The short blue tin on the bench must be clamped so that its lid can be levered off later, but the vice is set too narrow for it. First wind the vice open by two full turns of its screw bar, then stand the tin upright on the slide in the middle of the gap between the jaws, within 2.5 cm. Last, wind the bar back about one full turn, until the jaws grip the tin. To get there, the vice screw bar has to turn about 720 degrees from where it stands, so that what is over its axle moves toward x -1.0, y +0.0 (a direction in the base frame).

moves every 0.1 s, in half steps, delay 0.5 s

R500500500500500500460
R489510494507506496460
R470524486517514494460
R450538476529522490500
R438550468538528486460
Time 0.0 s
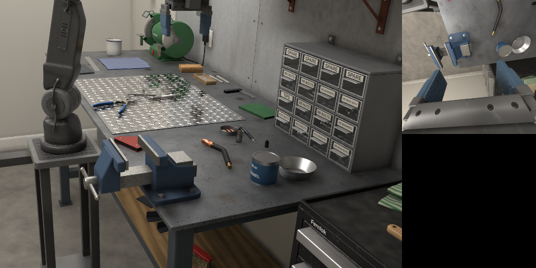C522 R493556544500600500591500542094

R431556465542532485460
R429558464544532485460
R431560463544532485460
R433560463544532485460
R435560464544534485460
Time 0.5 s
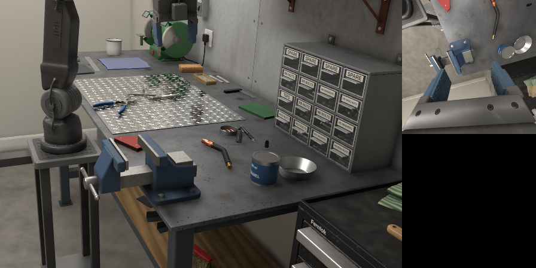C522 R486562540507599516595489530072

R437562462542534485500
R437564462542532485500
R437564462544532485500
R441566461544532487500
R443568461544532487500
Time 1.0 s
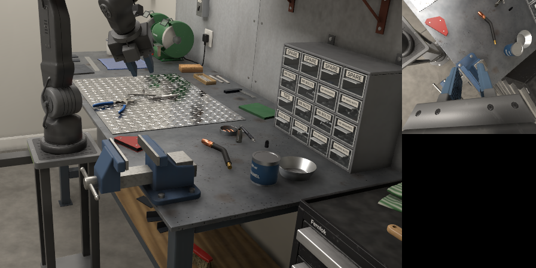C522 R467578530531582548595469492027

R445570462542532485500
R447572462542532485500
R451576463544532485500
R456580464544532485500
R467578470540530487500
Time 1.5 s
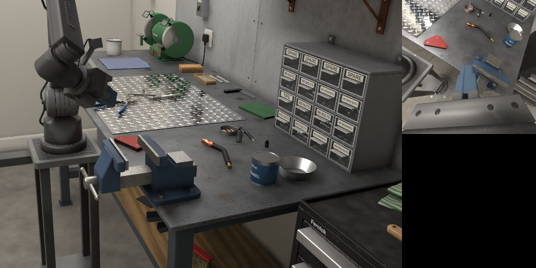C522 R451595520558552562581468450000

R481574477536528488500
R497562486529522492500
R509548494521516494500
R510528498513510495500
R504512501
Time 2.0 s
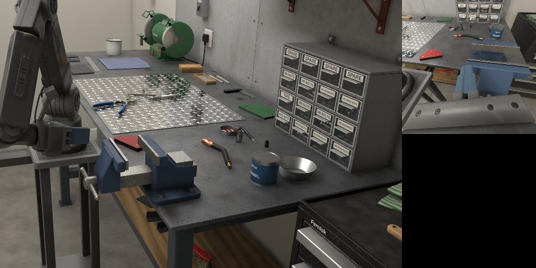C522 R438616510582517555557485419000

hold
hold
R502502500
R503512505
R502526512
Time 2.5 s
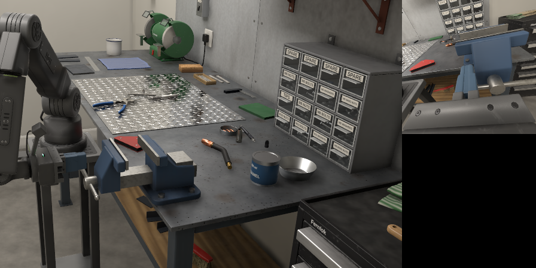C522 R437629507590499543543500410000

R501542514
R498554509
R502572500
R507582486
R518582461
R528570439
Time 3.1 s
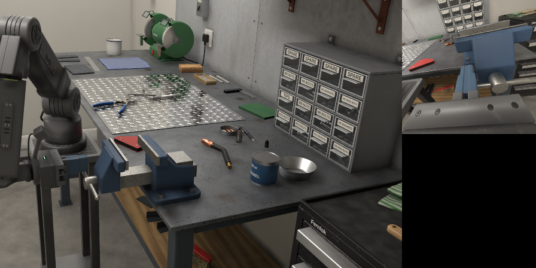C522 R438632509590500543543500410000

R531544432
R530522437
R529486435
R528464437
R522446448
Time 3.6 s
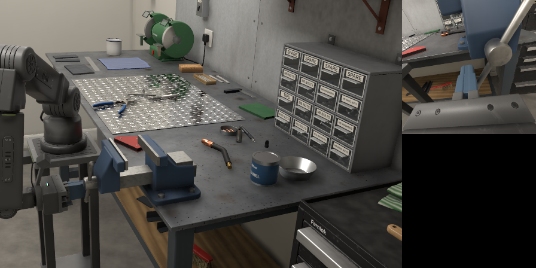C522 R440649506590499543543500410000

R517432462
R510424478500500500500
R502418491
R494412511
R484412530
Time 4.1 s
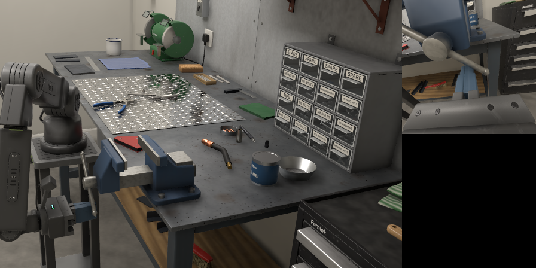C522 R447651489590500543543500410000

R472428553
R465452569
R466480571
R466502564
R470532560
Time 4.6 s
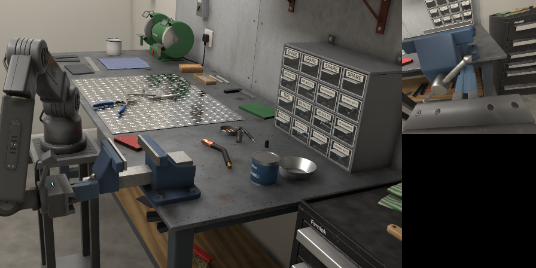C522 R449633485590501543543500410000

R474550552
R480564541
R487572525
R494582509
R503588493
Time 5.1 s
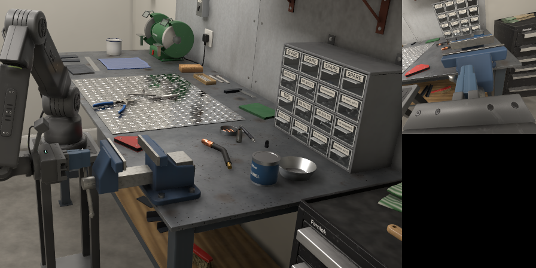C522 R441623501591500542542499409000

R516588468
R525578446
R531552434
R531526434
R529494435
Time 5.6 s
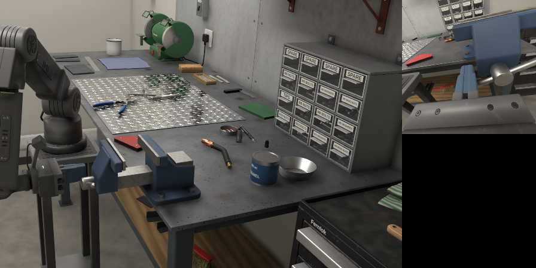C522 R437639509590499543543499410000

R529472435
R525452446
R520436459
R513428473
R503424487
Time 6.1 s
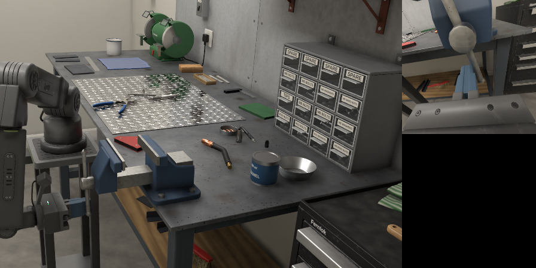C522 R442654496590499544544500410000

R495416507
R487412525
R475424548
R467446566
R464474571
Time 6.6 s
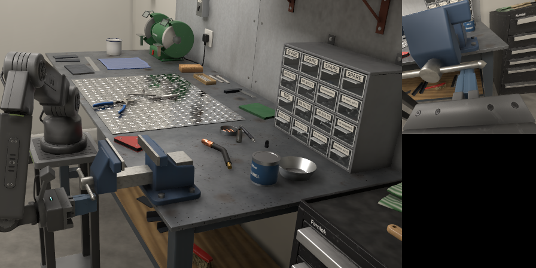C522 R448642484590500543543500410000

R466494564
R470526561
R473544555
R480548541
R487542525
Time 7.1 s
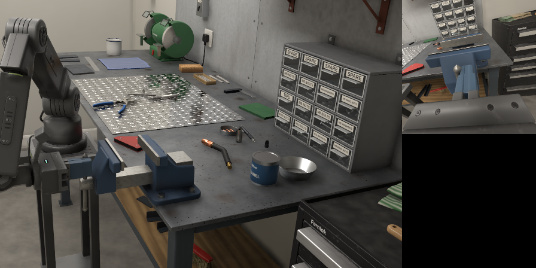C522 R443624493590501543543500410000

R494526511
hold
hold
R496474499499500506500
R495440497496500511540
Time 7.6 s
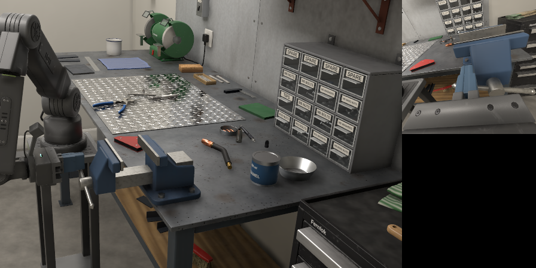C522 R436629507590500543543499410000

R514410497488500521540
R538400504484500532540
R568412514483500538540
R594434521482500539540
R609456524481500537540
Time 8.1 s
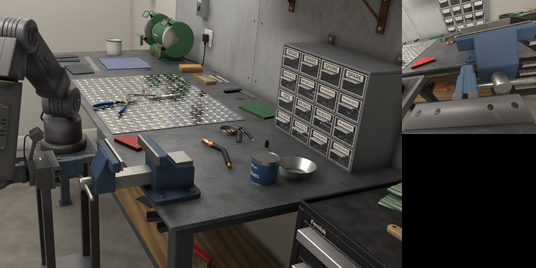C522 R435630508590501543543500410000

R616472527481500537540
R620486528482500539540
R622494528482500539540
R622502528481500537540
R622506528481500537539
